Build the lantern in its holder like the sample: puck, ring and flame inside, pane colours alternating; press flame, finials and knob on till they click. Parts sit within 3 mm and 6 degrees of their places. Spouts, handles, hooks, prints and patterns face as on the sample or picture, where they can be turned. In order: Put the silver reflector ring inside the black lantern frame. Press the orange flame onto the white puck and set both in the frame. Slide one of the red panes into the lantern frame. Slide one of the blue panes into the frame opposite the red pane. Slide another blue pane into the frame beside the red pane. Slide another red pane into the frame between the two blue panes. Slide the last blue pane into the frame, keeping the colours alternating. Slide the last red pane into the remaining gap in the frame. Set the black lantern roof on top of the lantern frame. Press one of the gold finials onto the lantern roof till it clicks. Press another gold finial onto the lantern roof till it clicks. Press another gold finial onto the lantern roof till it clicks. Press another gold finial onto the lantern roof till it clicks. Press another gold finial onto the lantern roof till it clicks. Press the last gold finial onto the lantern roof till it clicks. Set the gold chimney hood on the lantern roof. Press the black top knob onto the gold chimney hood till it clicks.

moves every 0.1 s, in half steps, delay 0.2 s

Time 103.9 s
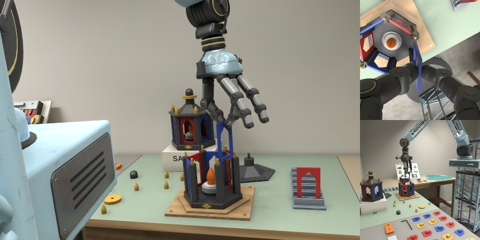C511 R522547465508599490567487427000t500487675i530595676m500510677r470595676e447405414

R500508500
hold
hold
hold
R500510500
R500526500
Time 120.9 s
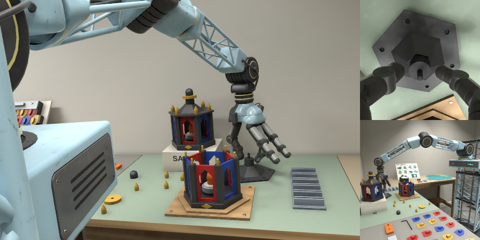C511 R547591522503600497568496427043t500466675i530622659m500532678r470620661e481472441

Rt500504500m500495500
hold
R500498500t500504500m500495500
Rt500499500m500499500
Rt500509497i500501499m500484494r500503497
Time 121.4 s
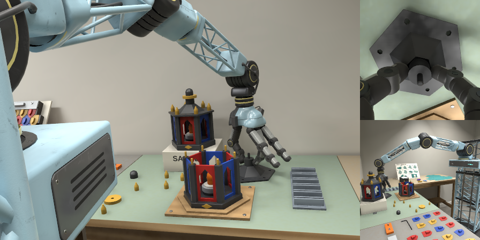C511 R547593522503600497568496427029t500472676i530621660m500525678r470620661e481473442

R500498500t500520493i500498502m500469486r500499500
R500488500t500528488i500494505m500460479r500496503
R497472497t500527489i500492506m500462481r500495504
R489448490500502500500t500527489i500492506m500461480r500496503e474450497
R478426479500506500500i500494505r500497502
R468406471500510500500i500493504
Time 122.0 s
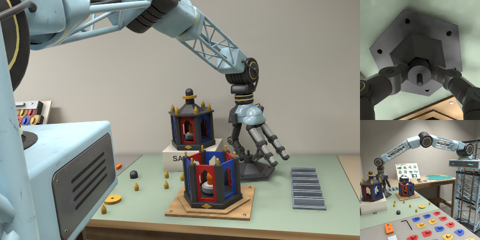C511 R546589522503600497568496427025t500474675i530614666m500522677r470612668e480471441

R464394465498510499500i500496503r500499501
R461390460498510499500
R458390459497510501500
R451396454497514501500
R447408446497516501500
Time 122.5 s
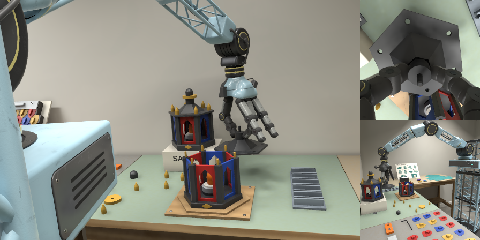C511 R538565514503600498562496421025t500474675i530607671m500522677r470608671e469447438

R432438435497518501500
R423468425497520501500
R424498427497520501500
R434516437497518501500
R453520455497512501500
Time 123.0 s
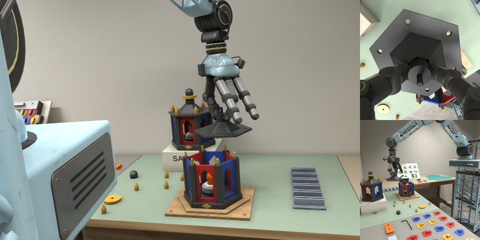C511 R522549498502600497549497413025t500474675i530608671m500522677r470608670e454423428

R472514473497508501500
R488506487
hold
hold
hold
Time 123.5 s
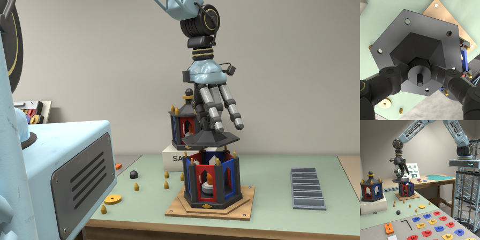C511 R513553490501600496542496409025t500474675i530608671m500522677r470608670e446417425

hold
R500500489
R498500478
R494498459501498498500
R492498446
R492500442503498499500
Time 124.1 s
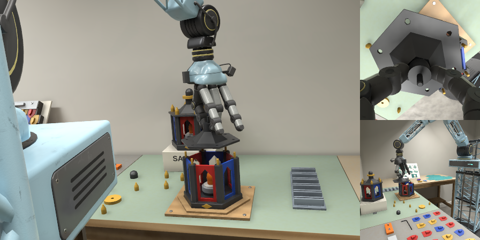C511 R513553487501600496542496409025t500474675i530608671m500522677r470608670e446416424

R495506445e493476478
R496514464
R497522484
R499526497
R501524498
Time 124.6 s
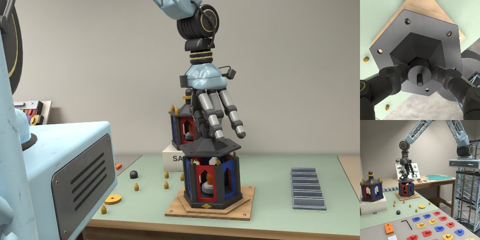C511 R511555475502600498543497410025t500474675i530608671m500522677r470608670e444410419

R501520498
R500516500
R500510500
hold
hold
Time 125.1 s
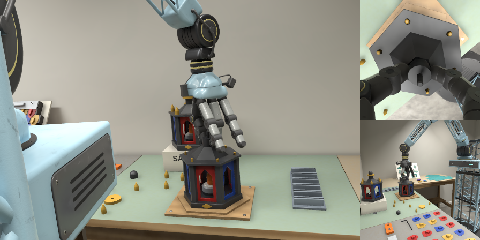C511 R511560475502600497543497410025t500474675i530608671m500522677r470608670e445413421

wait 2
R500500500t500514495m500479492
Rt500501500m500499500
Rt500499500m500501500
hold
Rt500499500
Rm500500499
Rt500497500m500502500
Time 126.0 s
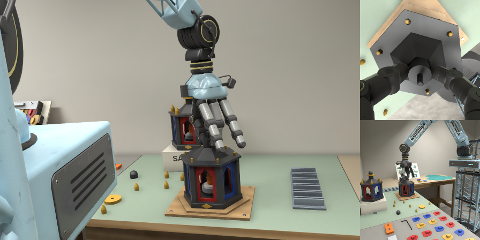C511 R511560475502600497543497410030t500472675i530608671m500525677r470608670e445413421

Rm500502500
hold
Ri500505497m500502500r500505497
Ri500511492m500502500r500509494
Rr500511491
R500492500i500506495m500502501r500510492
R500482500i500505495r500509493
R489470496500496500500t500502501i500508493m500498501r500506495
R468464488500488500500t500504500m500495500
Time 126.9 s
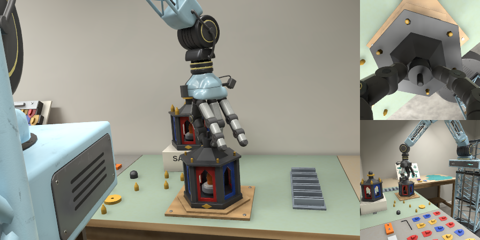C511 R511560475502600497543497410036t500469675i530617664m500528677r470619662e445413421

R437468479500478500500m500495500
R409478471500468500500t500505500m500495500
R390490464500460500500t500500501m500499500
R382494461500458500500t500507498i500498502m500489496r500499501
R387496467499458502500t500501500i500500499m500498500r500500499
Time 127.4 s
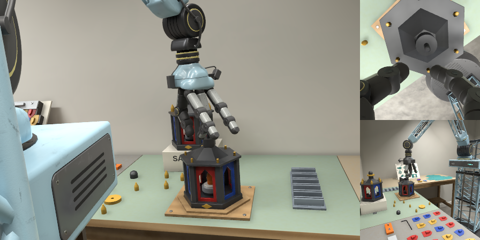C511 R500553471502600498555497417028t500473676i530624657m500524678r470624657e439404413

R392498480499460502500t500504499i500499500m500496499r500499500
R404508499497460501500t500509497i500497502m500488496r500497502
R415518522497460501500t500499500i500503497m500501500r500503497
R431528549499458502500t500498501i500505496m500506502r500505496
R446538576499460502500i500505496r500505496
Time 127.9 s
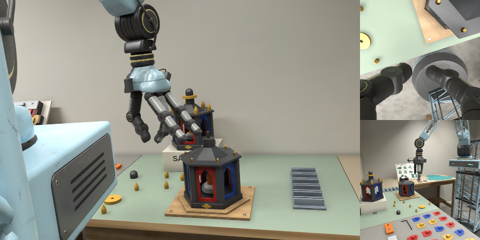C511 R473552465503600499581497442015t500478675i530619662m500516676r470619662e429395403

R459546594500460500500i500505496r500505496
R466550603500462500500i500504496r500504496
R469550606501464503500i500503497r500503497
R474550605501464503500i500503497r500503497
R477562598501466503500i500504496r500504496
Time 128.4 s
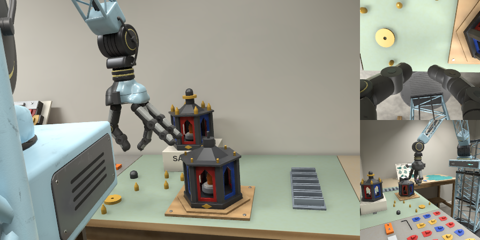C511 R459562484503600499597497474022t500477675i530622659m500521678r470622659e426406414

R481580580502472501500
R487592553502482501500
R495594526i500503497r500503497
R501578509
R502554501i500503497
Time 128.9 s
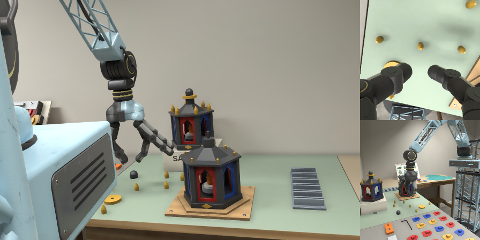C511 R453580505502600498600498501022t500476675i530622660m500522678r470622660e428427430

R503528499
Rr500503497
R503502499502500501500i500503497
hold
Rr500503497
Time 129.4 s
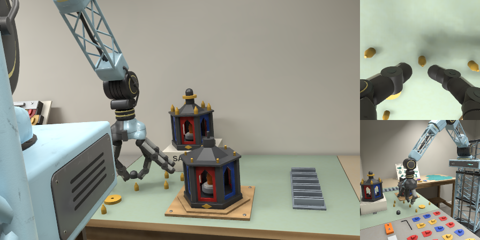C511 R453592506502600499600498501022t500476675i530621660m500522678r470621661e429435435

R500502500i500503497
R503508499r500503497
R505514498i500503497r500503497
R508522496i500503497r500506494
R507528498503500499500t500501500i500506494m500499500
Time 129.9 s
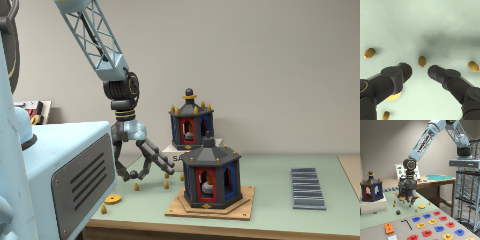C511 R453593506502600500600498501022t500476675i530619662m500522678r470618662e429435435

R504526500t500504500m500496500
R500518500
R500510500t500504500m500495500
Rt500504500m500495500
R500500500t500504500m500495500
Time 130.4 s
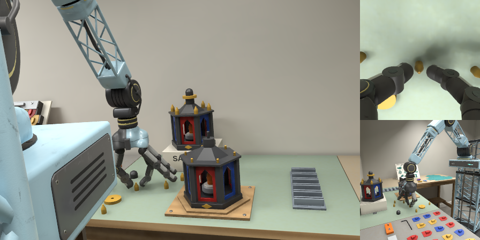C511 R454598506502600501600498501017t500479675i530619662m500519678r470619662e430439437

Rt500504500m500495500
Rt500504500m500495500
Rt500502499i500505495m500496498r500505495
Rt500504498i500502498m500491496r500502498
R500494500t500507497i500498502m500487494r500498502
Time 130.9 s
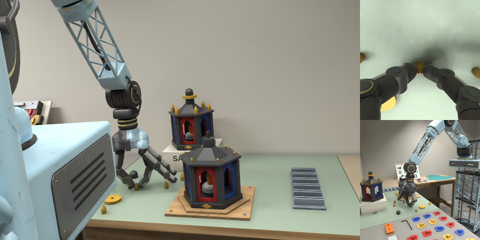C511 R454599506502600501600498501008t500483676i530619662m500514679r470619662e430439437

R500482500i500495504m500488495r500495504
R500460500t500508497i500494504m500488495r500494504
R501434498i500494504r500494504
R501406498i500494504r500494504
R503390497t500508497i500493505r500493504
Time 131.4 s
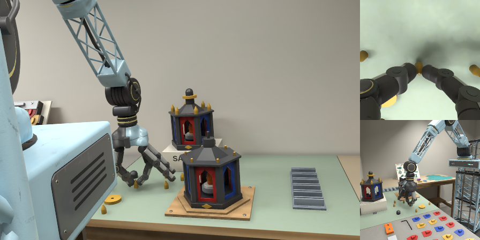C511 R454596506502600501600498501006t500483675i530613667m500512678r470613667e430437436

R516394491498490499500
R535418479498476499500i500497502r500495503
R552446468498464499500i500502499r500494503
R560464465498460499500
R561474463497458501500
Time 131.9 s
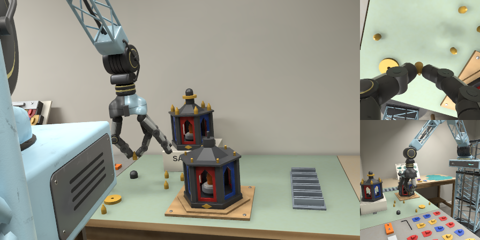C511 R457572504502600501600498508005t500484675i530605672m500512678r470604672e431420426

R561476463500458500500r500496502
R561476463500458500500
R559476460498460499500
R561474463498460499500
R561476463498460499500
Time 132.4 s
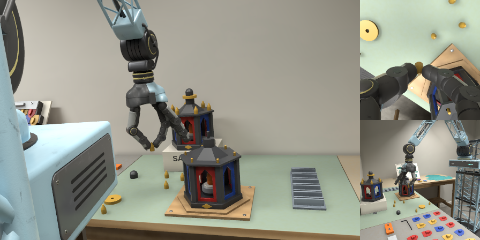C511 R472564495502600502590498544005t500484675i530608671m500512678r470597675e445410419

R563474463500458500500
R559476460497458501500
R558476464498462499500
R550480467498466499500
R535492479500474500500
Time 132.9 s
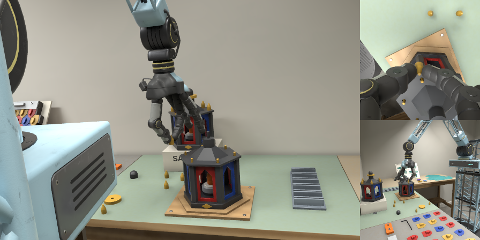C511 R487558485501600502568498573005t500484675i530608670m500512678r470596676e459403411

R519510488
R506518496
R500512500500500500500
hold
hold
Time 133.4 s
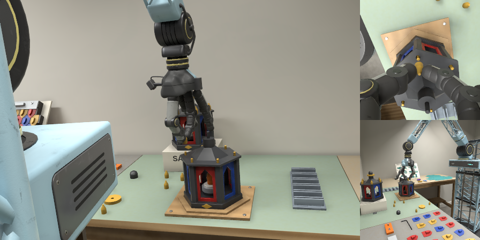C511 R495557480501600502554498584005t500484675i530608670m500512678r470596676e466402407

hold
hold
hold
hold
R500508500
R499516497503498499500
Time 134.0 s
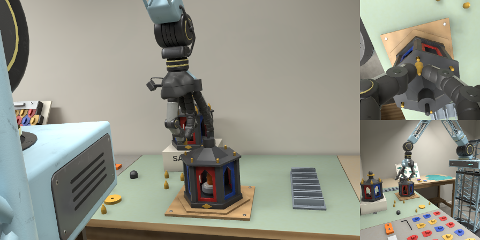C511 R495558480501600502554498584005t500484675i530608670m500512678r470596676e466402408

R499524497
R499524497503500499500
R500522500
R500516500
R500510500
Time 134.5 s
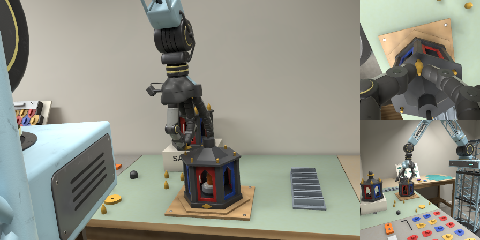C511 R495562480501600503553497585005t500484675i530608670m500512678r470596676e466403409

hold
hold
hold
R500504500t500514494i500502499m500480491r500501499
R500512500t500522489m500469483r500502499
R500520500t500522489m500467482r500500499
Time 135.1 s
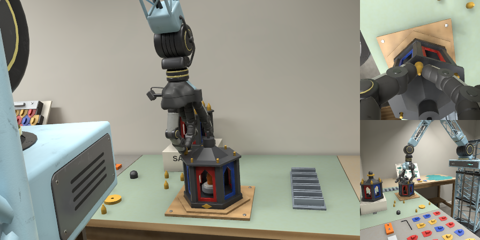C511 R495564480502600503553496585005t500484675i530608670m500512678r470596676e467405410

R500524500t500522489i500499500r500499500
R500530500t500521490m500467482r500498501
R500534500m500466481
R500532500
hold
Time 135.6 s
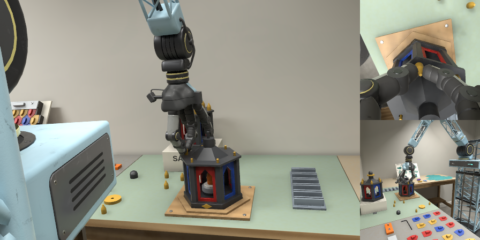C511 R495566480502600504553496584004t500485674i530604673m500512677r470596675e467406411

R500522500
R500514500
R500506500
R500498500
R500498500
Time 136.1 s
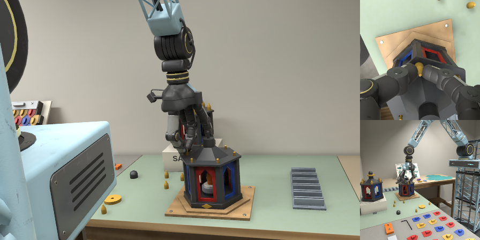C511 R495566480502600504553496584004t500485674i530602674m500512677r470595676e467406411

hold
hold
Rt500517493i500505497m500474487r500498500
Rt500512496m500481492
R500496500t500509497m500486494
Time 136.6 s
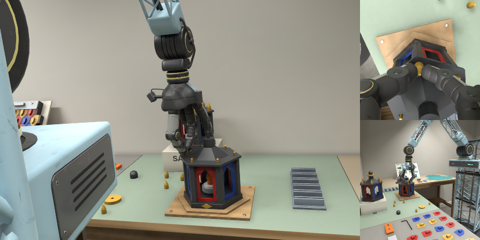C511 R495565480502600504553496585003t500485675i530602674m500512677r470595676e467405411

R500494500t500507498m500489496
R500492500t500505498i500503498m500491497r500501500
R500490500t500504498i500503498m500493497r500502500
Rt500504499i500505497m500494498r500504499
Rt500502499i500506496m500497498r500507497
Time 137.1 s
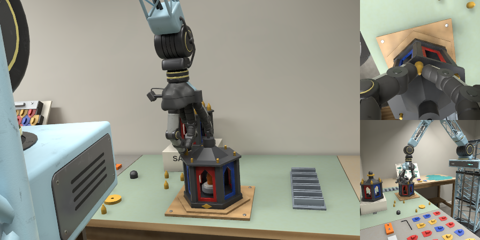C511 R495565480502600503553496585005t500484676i530605672m500512678r470593676e467405410

Ri500507495m500497499r500508496
Ri500506496m500498499r500509495
Ri500505496r500508495
R500494500t500501500i500501499m500499500r500502499
R500484500t500500501i500497502m500499500r500495503
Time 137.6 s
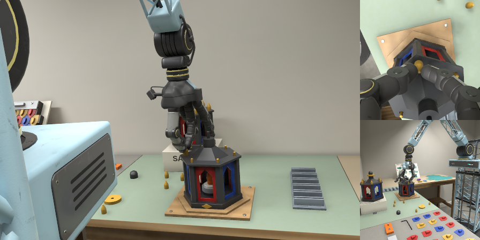C511 R495564480502600504553496585003t500485675i530612667m500511677r470603672e467404410

R497472501t500499500m500501500
R493464506500504500500t500498500i500503498m500503500r500499501
R484478520500514500500t500494500i500510493m500507500r500511493
R474510537500526500500t500492500i500508494m500509500r500516489
R462544550497534501500i500505496m500508501r500515489
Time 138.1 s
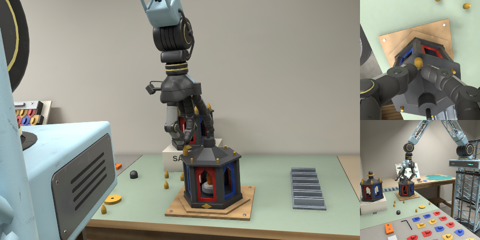C511 R495559480502600504554496584004t500484675i530608670m500512677r470602673e465402408

R460556558497538501500i500505496r500512491
R460556558499540502500r500508494
R460552556500540500500r500505496
R460560556500538500500i500505496
R458572555500538500500i500505496
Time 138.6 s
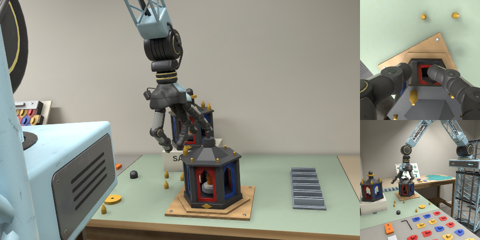C511 R486567492502600502576498565021t500477675i530616665m500521678r470623659e457412419

R466580545500532500500i500505496
R479580528502520501500i500505495
R491570514502510501500i500504496
R498550506i500504496
R499526502i500503497
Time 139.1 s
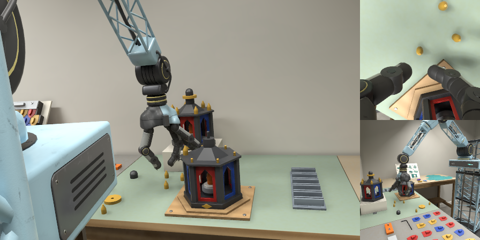C511 R478585504502600500591499541022t500476675i530621660m500521678r470624657e449429432

hold
R501500498
R500500500i500503497
Ri500503497
Ri500503497
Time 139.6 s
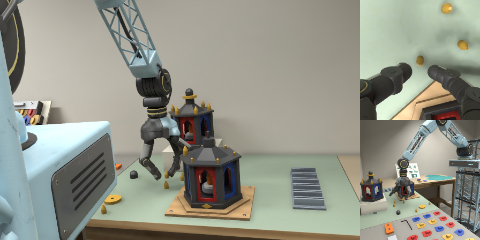C511 R477592505502600500592498539022t500476675i530619662m500521678r470624657e449434435

R501506498i500503497
R503514499
R503524499
R503530499t500501501i500509492m500498500
R501526498t500504501i500509492m500495500
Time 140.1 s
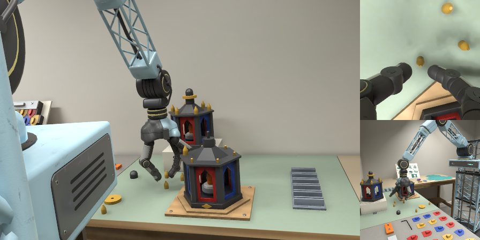C511 R477593505502600500592498539022t500476675i530616665m500521678r470624657e449435435

R502518501m500495500
R502508501t500505500m500495500
Rt500506500m500495500
Rt500506500m500495500
Rt500506500m500495500
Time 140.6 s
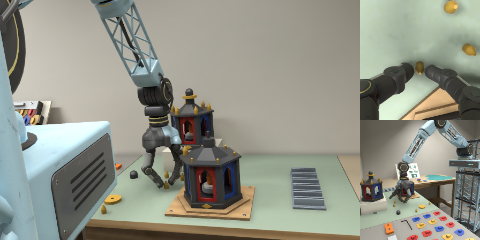C511 R478599505502600500592498539013t500480676i530620661m500516678r470624657e450439437

Rt500502499m500496499
Rt500504498i500502498m500491496r500496503
Rt500507496i500498502m500486493r500493506
R500496500t500509496i500494504r500492506
R500486500t500510496i500493505m500486494r500492506
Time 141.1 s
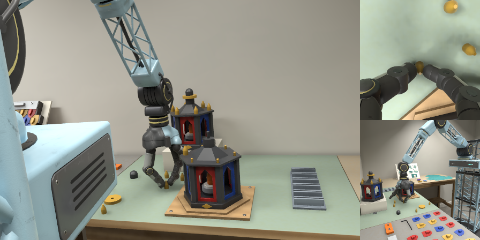C511 R478599505502600500592498539007t500484676i530620661m500514679r470623658e450439437

R506468502i500494505r500492506
R515448506i500492505r500492505
R532432512r500492505
R554428522500498500500i500498501r500492505
R571428526500496500500r500492505
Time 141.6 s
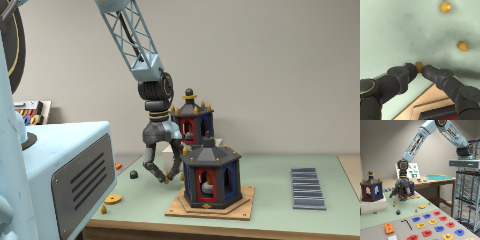C511 R479593505502600501592498539005t500484676i530610669m500512678r470611667e450435435

R579428523500494500500r500492505
R577426505500494500500r500492504
R571422481500496500500
R557424455498496499500
R546428434498496499500i500505497r500498501
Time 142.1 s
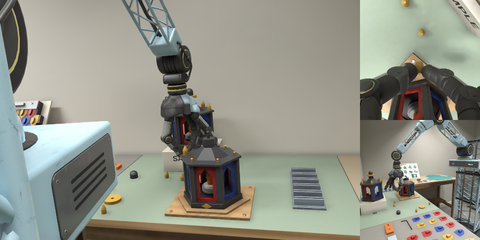C511 R495575510502600501591498542005t500484676i530603673m500512678r470599675e459428431

R531438426498494499500
R525448432
R516470451
R508496471
R503510486
